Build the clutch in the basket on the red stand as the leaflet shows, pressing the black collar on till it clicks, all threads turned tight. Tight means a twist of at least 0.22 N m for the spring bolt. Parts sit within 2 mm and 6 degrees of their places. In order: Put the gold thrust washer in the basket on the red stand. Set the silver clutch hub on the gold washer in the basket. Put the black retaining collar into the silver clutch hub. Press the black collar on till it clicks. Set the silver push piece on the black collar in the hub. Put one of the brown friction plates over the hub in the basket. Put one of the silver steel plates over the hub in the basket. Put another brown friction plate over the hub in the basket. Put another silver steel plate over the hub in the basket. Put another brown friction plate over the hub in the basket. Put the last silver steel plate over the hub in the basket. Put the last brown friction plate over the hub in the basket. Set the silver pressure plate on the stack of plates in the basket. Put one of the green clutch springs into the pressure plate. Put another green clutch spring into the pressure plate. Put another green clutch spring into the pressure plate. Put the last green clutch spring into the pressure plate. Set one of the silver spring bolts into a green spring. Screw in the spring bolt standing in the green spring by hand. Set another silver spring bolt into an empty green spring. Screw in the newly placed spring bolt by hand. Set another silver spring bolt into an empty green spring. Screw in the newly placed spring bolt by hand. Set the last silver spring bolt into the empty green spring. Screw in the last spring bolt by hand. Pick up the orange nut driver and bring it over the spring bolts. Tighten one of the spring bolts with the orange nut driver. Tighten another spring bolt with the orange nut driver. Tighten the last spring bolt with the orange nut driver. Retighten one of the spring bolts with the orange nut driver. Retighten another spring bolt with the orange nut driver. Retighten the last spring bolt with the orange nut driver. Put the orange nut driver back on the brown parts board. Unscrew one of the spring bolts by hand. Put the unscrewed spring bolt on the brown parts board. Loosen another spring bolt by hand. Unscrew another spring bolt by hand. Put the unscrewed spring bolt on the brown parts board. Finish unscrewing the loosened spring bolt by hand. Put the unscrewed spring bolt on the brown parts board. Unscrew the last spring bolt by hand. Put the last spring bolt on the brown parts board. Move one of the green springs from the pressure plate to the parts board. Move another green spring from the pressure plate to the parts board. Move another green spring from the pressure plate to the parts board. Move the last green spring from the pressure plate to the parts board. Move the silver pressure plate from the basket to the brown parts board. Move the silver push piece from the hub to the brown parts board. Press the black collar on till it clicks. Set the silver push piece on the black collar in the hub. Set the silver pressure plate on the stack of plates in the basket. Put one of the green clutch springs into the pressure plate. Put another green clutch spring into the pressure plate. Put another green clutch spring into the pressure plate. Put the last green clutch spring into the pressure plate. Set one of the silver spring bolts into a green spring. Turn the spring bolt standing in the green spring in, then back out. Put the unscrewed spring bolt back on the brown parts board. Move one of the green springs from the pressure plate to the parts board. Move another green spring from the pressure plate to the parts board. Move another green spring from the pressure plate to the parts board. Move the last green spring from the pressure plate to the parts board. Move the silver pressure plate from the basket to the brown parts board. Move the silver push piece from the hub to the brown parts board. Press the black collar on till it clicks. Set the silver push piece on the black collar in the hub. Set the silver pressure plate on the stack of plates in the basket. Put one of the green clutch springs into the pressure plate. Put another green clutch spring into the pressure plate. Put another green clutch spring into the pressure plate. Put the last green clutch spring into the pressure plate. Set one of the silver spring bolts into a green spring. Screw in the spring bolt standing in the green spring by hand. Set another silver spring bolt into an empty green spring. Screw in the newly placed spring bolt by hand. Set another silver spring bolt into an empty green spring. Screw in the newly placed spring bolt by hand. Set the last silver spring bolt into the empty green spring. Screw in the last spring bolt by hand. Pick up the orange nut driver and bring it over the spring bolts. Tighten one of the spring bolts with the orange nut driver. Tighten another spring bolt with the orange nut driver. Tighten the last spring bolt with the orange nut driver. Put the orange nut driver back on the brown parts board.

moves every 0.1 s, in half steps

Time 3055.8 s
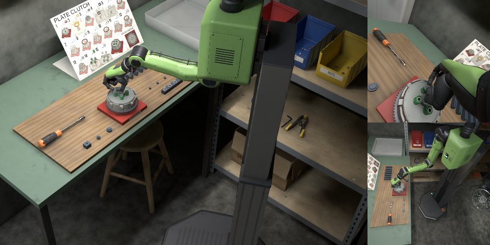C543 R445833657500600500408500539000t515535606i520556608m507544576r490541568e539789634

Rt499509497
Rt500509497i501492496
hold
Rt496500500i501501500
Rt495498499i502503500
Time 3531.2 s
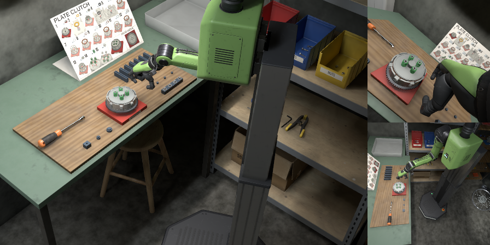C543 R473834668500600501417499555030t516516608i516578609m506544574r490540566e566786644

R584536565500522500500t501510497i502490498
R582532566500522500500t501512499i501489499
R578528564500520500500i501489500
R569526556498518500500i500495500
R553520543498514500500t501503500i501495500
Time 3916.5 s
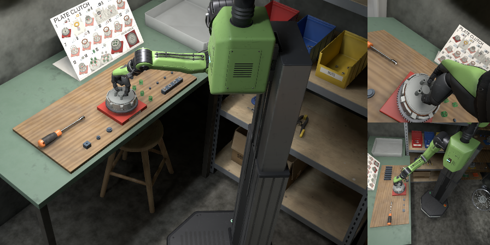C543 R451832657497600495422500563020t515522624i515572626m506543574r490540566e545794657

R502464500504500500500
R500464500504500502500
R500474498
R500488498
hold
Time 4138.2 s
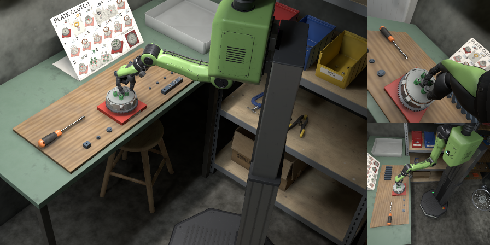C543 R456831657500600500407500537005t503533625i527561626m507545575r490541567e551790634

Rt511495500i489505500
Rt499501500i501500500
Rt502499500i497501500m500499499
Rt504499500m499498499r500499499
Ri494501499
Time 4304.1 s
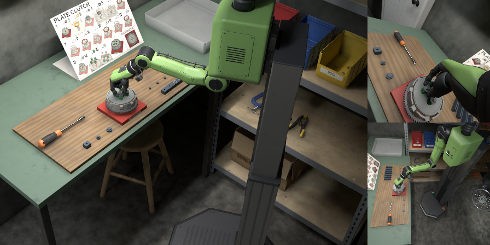C543 R451831651501600504403500522000t505537625i524559625m507545575r490541567e545790629

Rt506503500i497497499
Rt506503500i497497499
hold
Rt502499500i499501500
Rt501497500i501504500
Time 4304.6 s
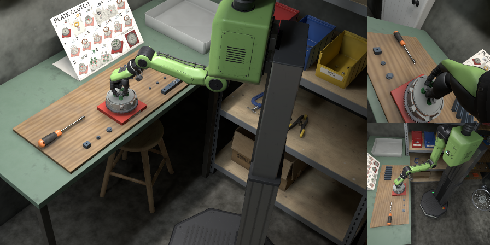C543 R451831651501600504403500522003t507535625i521561626m507545575r490541567e545790629

Rt500496500i502505500
Rt498498500i503503500
Rt496500500i505500500
Rt494503500i506497500
Rt494505500i505496500
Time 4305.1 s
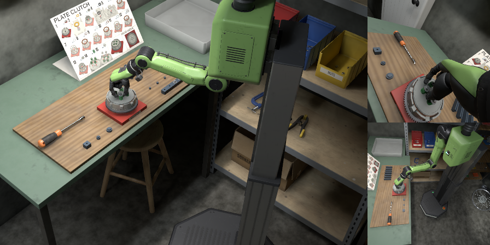C543 R451831651501600504403500522007t504532625i527564626m507545575r490541567e545790629

Rt498506499i502495499
Rt501507499i498494499
Rt504507499i496493499
Rt505505500i496494499
Rt505503500i497497499
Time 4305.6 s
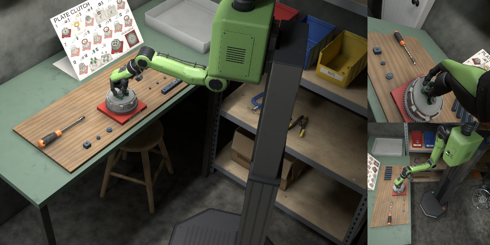C543 R451831651501600504403500522000t503539625i526557625m507545575r490541567e545790629

hold
Rt505503500
hold
Ri498497499
hold
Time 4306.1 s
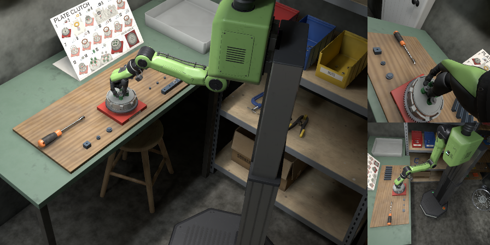C543 R451831651501600504403500522000t504538625i525558625m507545575r490541567e545790629

Ri498497499
Rt505503499
Ri499497499
Rt500498500i502502500
Rt498497500i504504500
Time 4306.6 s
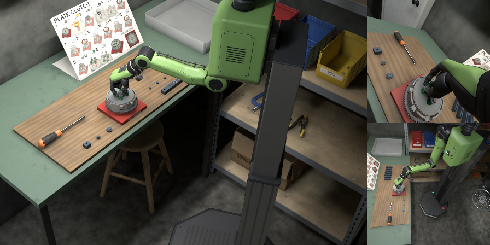C543 R451831651501600504403500522001t504536625i525560625m507545575r490541567e545790629

Rt497497500
Rt498499500i503502500
Rt498501500i502499500
Rt498502500
Rt499503500i501497500
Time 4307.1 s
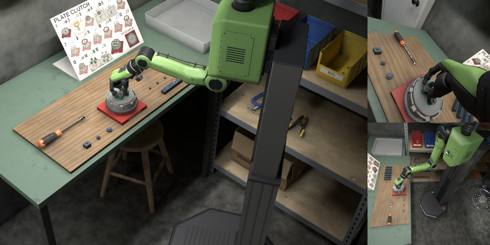C543 R451831650501600504403500523002t502535625i529561625m507545575r490541567e545790629

Rt501504500i499496500
Rt503506499i496494499
Rt505506500i495494499
Rt505504500i496497499
hold
hold
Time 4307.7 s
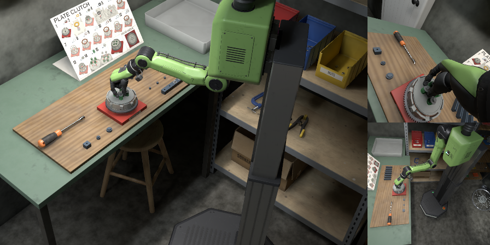C543 R451831651501600504403500522000t504538625i525558625m507545575r490541567e545790629

hold
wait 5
Rt503504499
Rt500501499i502500499
Rt497498500i504503500
Rt497497500
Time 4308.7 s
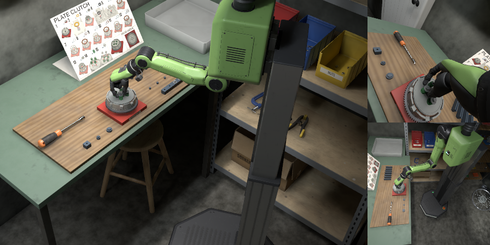C543 R451831651501600504403500522000t502537625i528559625m507545575r490541567e545790629

Rt501495500i499505500
Rt507493500i493506500
Rt511493500i489506500
Rt501500500i499500500
Rt499500500i500499500
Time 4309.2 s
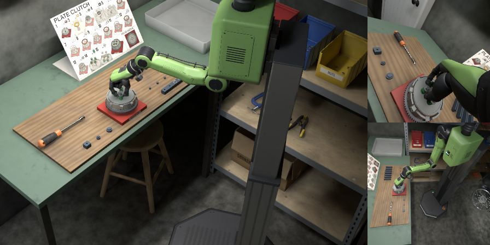C543 R451831651501600504403500522009t508531625i522565625m507545575r490541567e545790629

Rt505497499i496500500m500499499r500499499
hold
Rt506509499i494500500
Rt502506500i498497500
Ri499496500
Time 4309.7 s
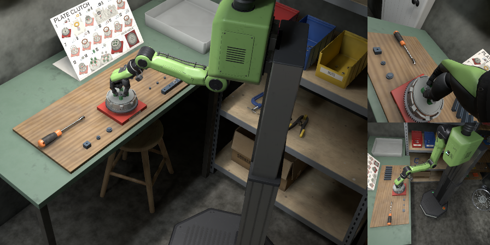C543 R451831651501600504403500522006t515533625i516564625m507544574r490540566e545790629

Rt500499499i500495500
Rt500503499i499499500
Rt500507498i500496499m500500498r500500499
Rm500500497r500500497
Rt501507499m500500497
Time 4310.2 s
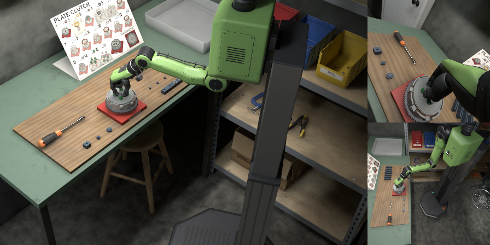C543 R451831651501600504403500522005t515533624i515563626m507544572r490541564e545790629

Rm500500497r500500497
Rm500500497r500501497
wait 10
Rt500504499m500500501r500500501
Rt500497500i500503500m500500502r500500502
Rt500495500i501505500m500500503r500500503
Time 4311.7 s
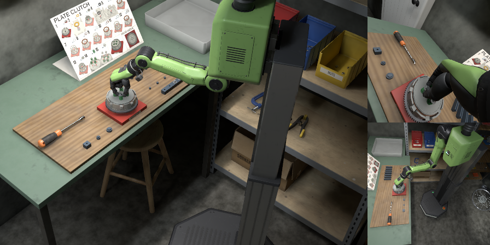C543 R451831651501600504403500522006t515533625i515563626m507544570r490541562e545790629

Rt496497500i504504500m500500503
Rt491500500i509500500m500500503r500500502
Rt487505500i511496500r500500502
Rt489506500i510494500m500501502
Rt495507500i504494500r500500502
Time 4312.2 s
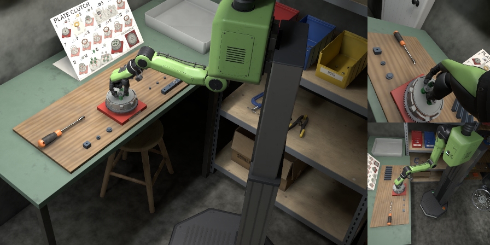C543 R451831651501600504403500522006t502533625i527563626m507544574r490541565e545790629

Rt501507499i499493499
Rt505508499i496493499m500500501
Rt506505500i496495499
Rr500500501
Ri498497499
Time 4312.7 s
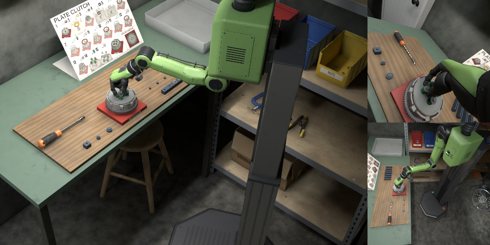C543 R451831651501600504403500522000t504538625i525558626m507545576r490541567e545790629

Rt505503499i498498499m500500501
Ri497498499
Rt506502499i497498499
Rt507502500i497498499
Ri497497499
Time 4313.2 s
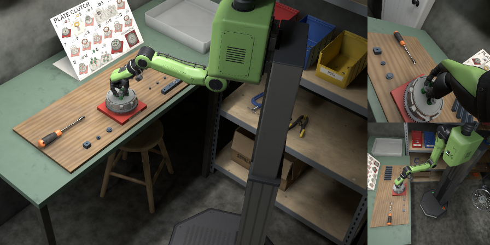C543 R451831651501600504403500522002t507536625i522560626m507545576r490541567e545790629

hold
Rt502499500i499501500
Rt501497500i501503500
Rt500496500i502505500
Rt498497500i502503500
